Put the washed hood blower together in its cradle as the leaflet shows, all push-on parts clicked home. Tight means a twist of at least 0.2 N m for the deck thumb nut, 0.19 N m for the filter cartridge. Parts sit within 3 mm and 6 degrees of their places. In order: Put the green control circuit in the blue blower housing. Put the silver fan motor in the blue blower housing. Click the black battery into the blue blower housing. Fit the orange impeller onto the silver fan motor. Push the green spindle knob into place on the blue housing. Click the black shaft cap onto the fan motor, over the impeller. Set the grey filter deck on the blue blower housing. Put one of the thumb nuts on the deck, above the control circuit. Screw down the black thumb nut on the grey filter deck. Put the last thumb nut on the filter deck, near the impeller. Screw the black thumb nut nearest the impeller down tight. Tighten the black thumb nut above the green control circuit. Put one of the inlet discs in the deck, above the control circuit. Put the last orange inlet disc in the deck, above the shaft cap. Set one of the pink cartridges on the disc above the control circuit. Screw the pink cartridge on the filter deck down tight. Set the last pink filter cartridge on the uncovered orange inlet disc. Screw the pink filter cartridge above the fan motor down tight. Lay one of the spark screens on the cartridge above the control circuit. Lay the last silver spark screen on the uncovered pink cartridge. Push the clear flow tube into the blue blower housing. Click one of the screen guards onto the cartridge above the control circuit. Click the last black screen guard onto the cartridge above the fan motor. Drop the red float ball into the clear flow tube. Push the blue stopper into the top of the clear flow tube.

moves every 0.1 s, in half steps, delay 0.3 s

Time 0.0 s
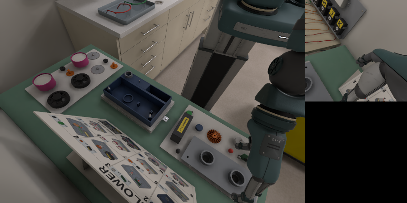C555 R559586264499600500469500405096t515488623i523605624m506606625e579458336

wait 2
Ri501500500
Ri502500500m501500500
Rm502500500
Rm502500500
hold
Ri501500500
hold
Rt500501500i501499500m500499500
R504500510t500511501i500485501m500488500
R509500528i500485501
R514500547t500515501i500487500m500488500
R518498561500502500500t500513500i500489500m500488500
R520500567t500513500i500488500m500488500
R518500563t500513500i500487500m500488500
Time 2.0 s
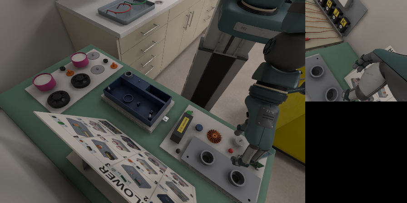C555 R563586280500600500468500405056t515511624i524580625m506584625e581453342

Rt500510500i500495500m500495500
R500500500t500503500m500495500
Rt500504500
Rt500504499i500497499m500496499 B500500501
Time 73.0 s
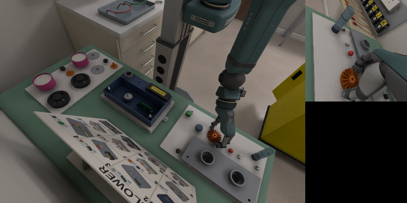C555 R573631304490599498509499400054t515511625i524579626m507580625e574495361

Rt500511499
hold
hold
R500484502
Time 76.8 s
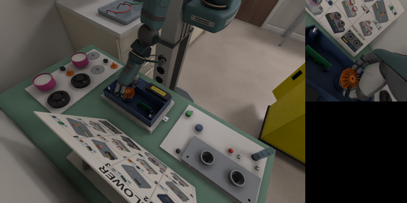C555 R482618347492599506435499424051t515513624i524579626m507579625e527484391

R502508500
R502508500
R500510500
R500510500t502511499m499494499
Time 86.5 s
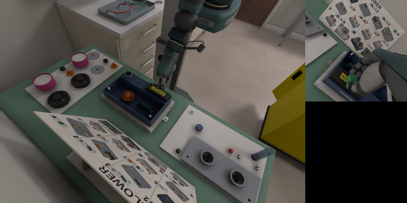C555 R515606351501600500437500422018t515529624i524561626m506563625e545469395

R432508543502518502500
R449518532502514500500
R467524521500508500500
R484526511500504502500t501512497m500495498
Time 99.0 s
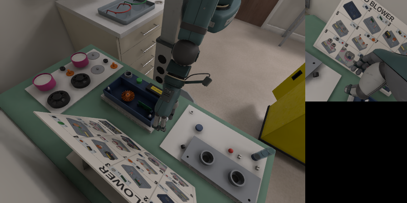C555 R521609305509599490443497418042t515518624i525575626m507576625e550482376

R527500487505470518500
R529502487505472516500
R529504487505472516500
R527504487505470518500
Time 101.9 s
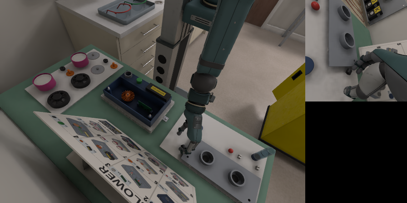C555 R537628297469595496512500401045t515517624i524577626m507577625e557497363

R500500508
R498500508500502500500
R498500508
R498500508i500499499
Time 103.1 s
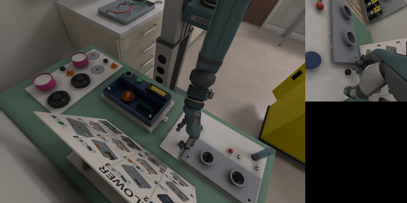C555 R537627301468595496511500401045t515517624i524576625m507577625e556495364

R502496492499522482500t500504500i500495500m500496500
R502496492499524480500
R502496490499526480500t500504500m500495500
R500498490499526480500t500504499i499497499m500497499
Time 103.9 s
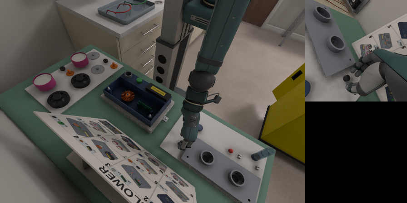C555 R538626297492600500481499402024t515527624i524566625m507566625e556495364

R500512498
R500516500500500500500
R500516500
R500514500
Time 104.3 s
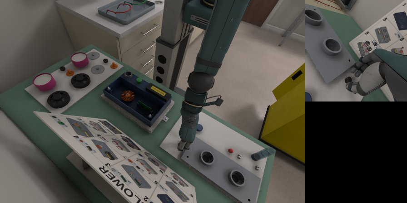C555 R538628297500600500470500404024t515527625i524566625m507566625e555496364

R500512500
hold
hold
Rt500506500i500495500m500495500
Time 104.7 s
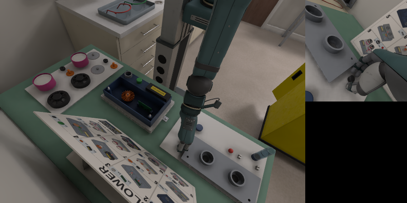C555 R538631297500600500470500404024t515527625i524566625m507566625e555499363

hold
Ri500495500m500494500
Rt500506500i500495500m500494500
Rt500505500i500495500m500494500
Rt500506500i500495500m500494500
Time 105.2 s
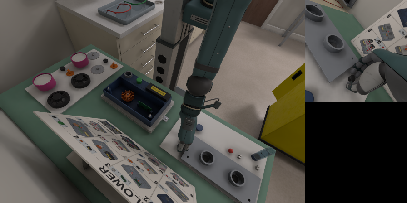C555 R539631297500600500471500404016t515531625i524562625m507562626e555499362

Rt500501499m500499499
Rt500508498i499498499m499497498
Rt501513496i499496498m499495497
Rt501517495i499495498m499493497
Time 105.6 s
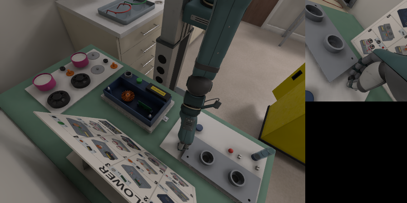C555 R539631297500600500471500404010t515533626i524558626m507557626e555499362

Ri499494498
Ri499493497m500493497
hold
hold
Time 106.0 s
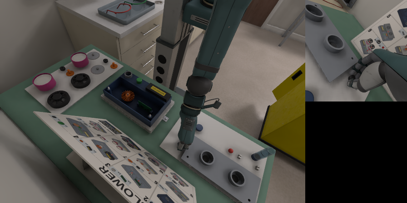C555 R539631297500600500471500404007t515536625i524558625m506557625e555499362

R500486500
R500466502
R494444506500502500500
R488430512500504500500
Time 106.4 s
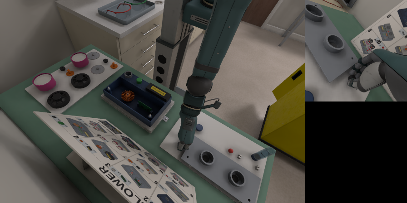C555 R539631297500600500471500404007t515536625i525558625m506557625e555499362

R471426525500508500500
R454432542500512500500
R438452556500516500500
R428474563502518500500
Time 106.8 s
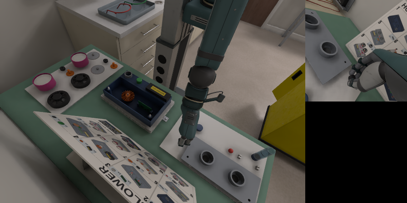C555 R537620298500600499469499405007t515536625i525558625m506557625e555491367

R424490565502520500500
R421498567502520500500
R419500571502520500500
R419500571500522500500
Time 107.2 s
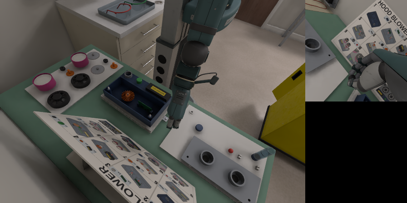C555 R523609311500600499457500410007t515536625i525558625m506557625e549480378

R419500571500522500500
R419500571500522500500
R419500571500522500500
R421502569502522500500
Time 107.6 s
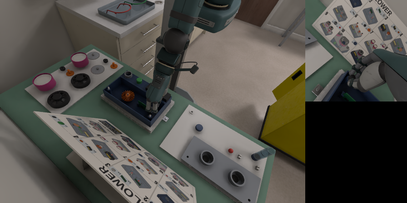C555 R509609323500600500445500417007t515536625i525558625m506557625e543478383

R428504565502520500500
R438510558500518502500
R456524542500512502500
R473536525500506500500
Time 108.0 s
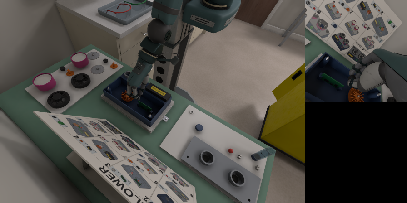C555 R493609338501600500432500427007t515536625i525558625m506557625e535478390

R486536511
R494528506
R498514504500500500500
hold
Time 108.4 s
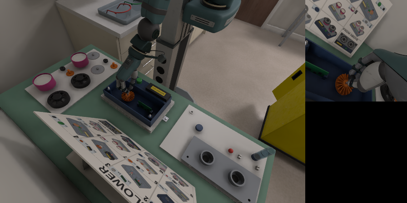C555 R483615347501600500425500434007t515536625i525558625m506557625e528483392

R500500500
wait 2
R500504500500500502500t502514495i498493498
R500508500500498502500
R500510500
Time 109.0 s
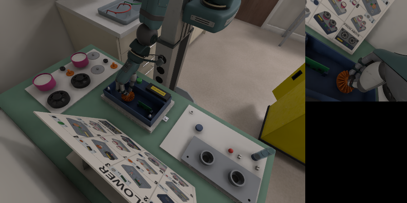C555 R482618347500600500425500434007t515536625i525558625m506557625e527484391

R500510500
R500510500
R500508500
hold
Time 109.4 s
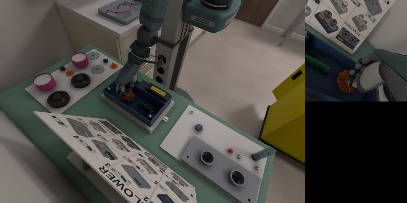C555 R482620347500600500425500433007t515536624i524558625m506557625e526486391

R500502500
hold
hold
Rt501510497i498494498m500495498
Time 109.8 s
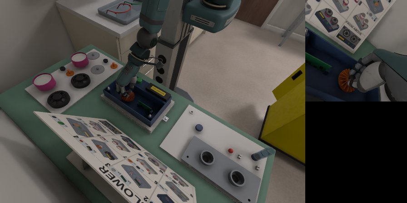C555 R482621347499600500425500434007t515536624i524558625m506557625e525486390

Rt500504499i499498499m500498499
Rt500499500i500501500m500501500
Rt500497500i500503500m500503500
Rt500495500i500505500m500505500
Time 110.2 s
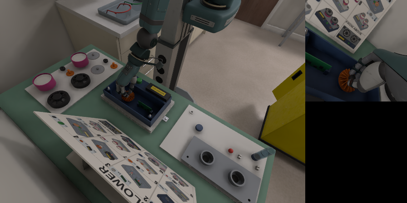C555 R482621347499600500425500434007t515535624i524558625m507557625e525486390

Rt500493500i500508500m500508500
Rt500495500i500505500
Rt500498500i500502500m500504500
Rm500501500
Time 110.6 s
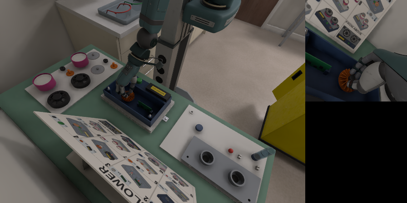C555 R482621347499600500425500434015t515532625i524562625m507561625e525486390

R500496500
R500494500
R500490500
R500484500
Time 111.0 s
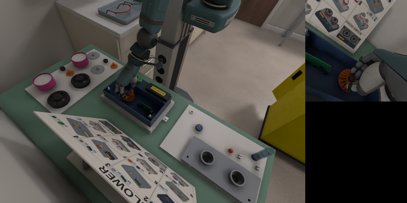C555 R482621347499600500425500434023t515528625i524566625m507566625e526486390

R500480500
R500482500
R502490502
R500496500
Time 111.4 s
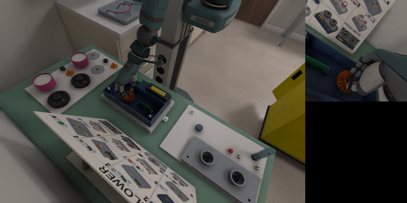C555 R482618347499600500425500434022t515528625i524566625m507566625e527484391

hold
hold
Rt500506500i500495500m500495500
hold
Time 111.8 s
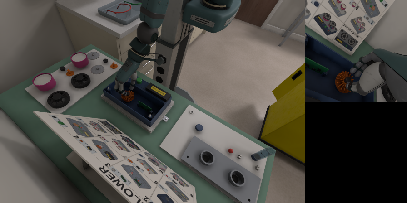C555 R482616347499600500425500434022t515528625i524566625m507566625e527483392

R500502500t500506500i500495500m500495500
Rt500506500i500495500m500494500
R500502498t500505500i500495500m500495500
R500504498t500506500i500495500m500494500
Rt500506500i500495500m500494500
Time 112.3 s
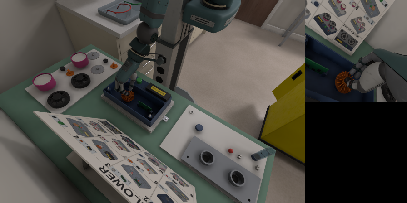C555 R482617347499600500425500434013t515534625i524561625m506561626e527483392

R500506500t500505500i500495500m500494500
R500508500t500502499i500497500m500499499
R500510500t500506498i499497499m500498498
R500508500t501512496i498495498m499495497
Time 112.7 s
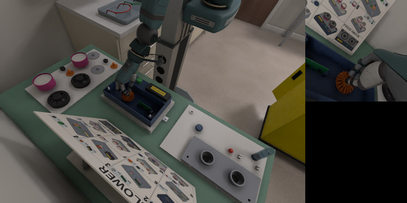C555 R482617347500600500425500433000t515540625i524556626m507555626e527484391

R500508500t501517494i498493497m499492497
R500512500t501511496i499496498m499495498
R500514500t501506498i500498499m500498500
R500516500
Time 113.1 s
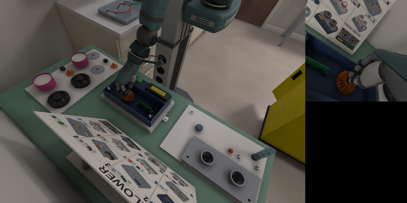C555 R482619347499600500425500433000t515544624i523552625m506552624e526485391

R500520500
R500524500
R500528500
R500530500
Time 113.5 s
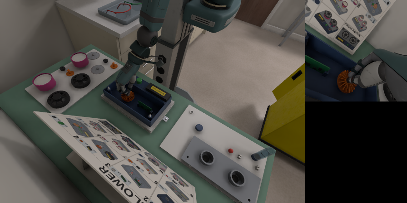C555 R482619347499600500425499433000t515544624i524552625m506550624e526485391

R500532500
R496502496
R498502498
hold
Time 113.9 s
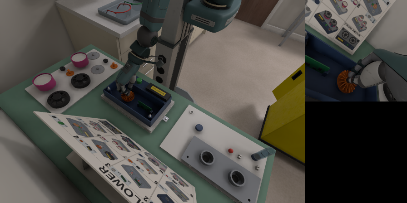C555 R482619347499600500425499433000t515543624i524552625m506550624e526486390

Rm500498499
hold
hold
R502490502500502500500
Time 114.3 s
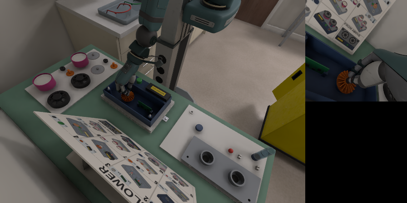C555 R482619347500600500425500433000t515543624i524552625m506551625e526485391

R494476502t500501499i500503500m500503500
R468472505500506500500t499484502i502516502m500518502
R444478508500510500500t500469501i501524501m501530501
R432488509500512500500t500467500i500527500m500526500
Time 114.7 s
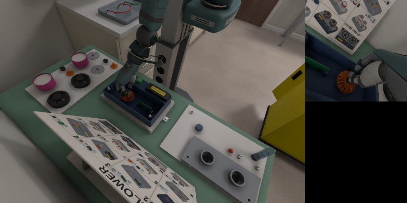C555 R482618347500600500425500434000t516544624i524552625m506551625e527484391

R434496510500510500500i498520499m500519499
R448498508500508500500
R462500507500506500500
R480500505i500501500
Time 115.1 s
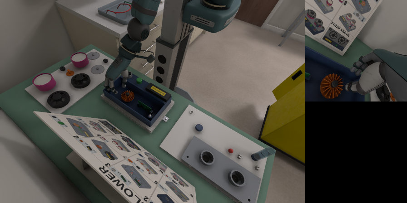C555 R472614348500600500421500439040t515520626i525574626m507576626e525483394

hold
hold
hold
hold
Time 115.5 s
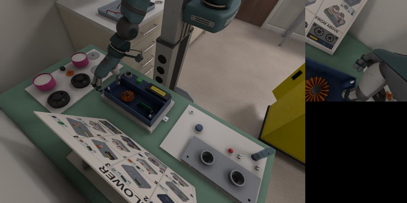C555 R463614349500600500419500442061t515509624i524585625m507585626e522486396

B504500500
B512500500
R502500498 B522500498
B530500496
B538500494
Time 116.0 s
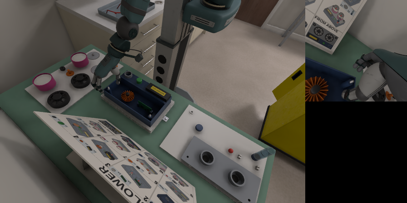C555 R464614348500600500419500442061t515509624i524585626m507585626e524486394

B546499494
B552499495
B557499497
B563499498
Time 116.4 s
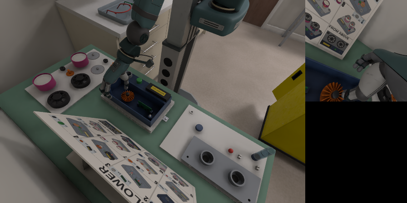C555 R476614340500600500419500442061t515509624i524585626m507585626e537486385

B567499498
B568499498
B570499499
B570499500
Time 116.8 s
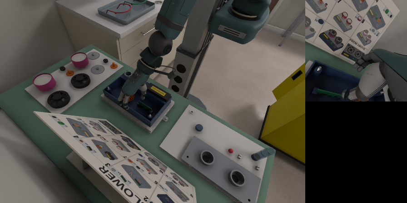C555 R497614326500600500418500442061t515509624i524585626m507585626e558486370

B569499500
B567499501
B564500501
B559500501
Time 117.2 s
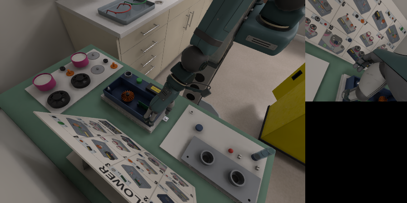C555 R521614309500600500418500443061t515509624i524585626m507585626e583486353

B553500500
B547500500
B541500500
B533500500
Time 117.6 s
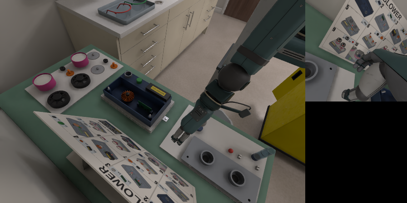C555 R541614295500600500418500443061t515509624i524585626m507585626e599486341

B525500500
B515500500
B506500500
hold
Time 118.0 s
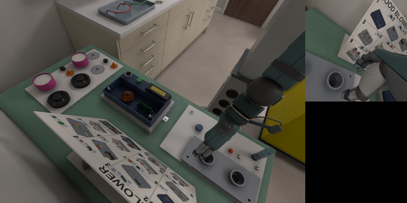C555 R556614284500600500418500443061t515509624i524585626m507585626e616486329

hold
hold
hold
hold
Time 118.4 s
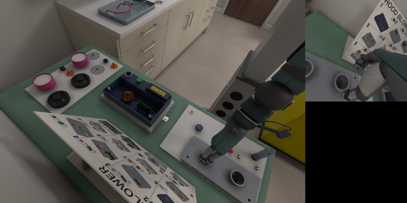C555 R558614283500600500418500443061t515509624i524585626m507585626e617486328

hold
R502514496
R502530494500498500500
R502540496
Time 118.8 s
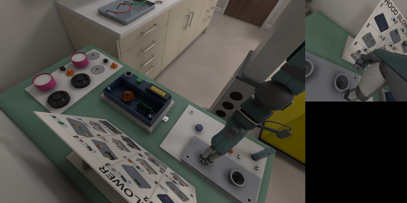C555 R558614282500600500418500443061t515509624i524585626m507585626e617486328

R500542498
R500538500
R500530500
R502524500
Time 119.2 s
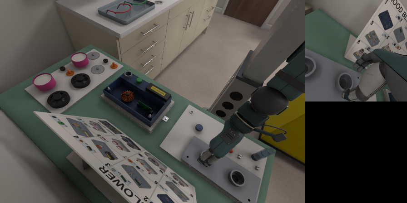C555 R559620282500600500419500442061t515509624i524585626m507585626e614491326

R502516500
R500508500
hold
hold
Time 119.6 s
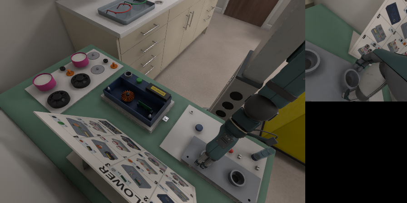C555 R559626282500600500418500442061t515509624i524585626m507585626e612495325

hold
Rt500506500i500495500m500495500
hold
Rm500495500
Rt500504500i500495500m500495500
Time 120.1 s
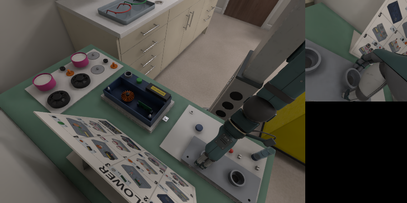C555 R559627281500600500418500442059t515510624i524584626m507584626e612496324

Rt500504500i500495500m500494500
Ri500495500
Rt500499500i500499500m500498500
Rt500511498i500495499m500495498
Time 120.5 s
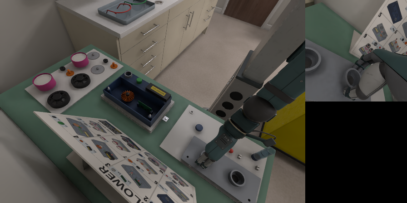C555 R559627281500600500418500442047t516515624i524577626m507577626e612496324

Rt501524495i499489498m499489496
Rt502534491i498484497m499485495
Rt503532492
Rt503533491i498483496m500484495
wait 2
R500484500
R500466500
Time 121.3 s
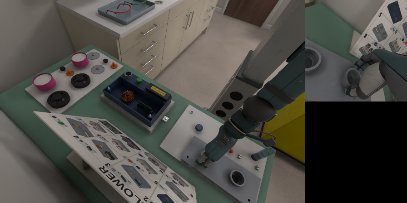C555 R559627281500600500419500442042t515518624i523575625m506575625e612496324

R504448502
R510432502
R526422501498500500500
R544424502496502498500
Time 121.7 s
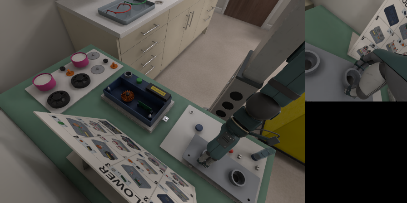C555 R559621282500600500419500442042t515518624i524575625m506575625e614491326

R556446504494502496500
R558468502494502496500
R546486502
R534494499496500498500
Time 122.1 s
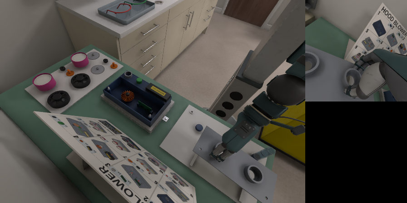C555 R565607282500600497418499443042t515518624i524575625m506575625e621480330

R522498499
hold
hold
hold
